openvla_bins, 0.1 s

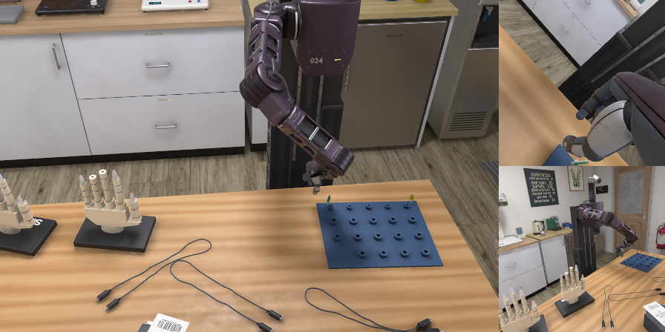R 181 60 1404, -1 76 65, -26 -63 73, 13, tips 12 22 104, 12 57 105, 6 36 62, -8 34 55, -18 33 50. Base. Camera 1877, 0 -77 -63

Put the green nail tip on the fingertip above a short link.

135 128 129 126 117 117 39 128 128 128 128 128 128 128 128 128 128 128 128 128 128 128 128 128 128
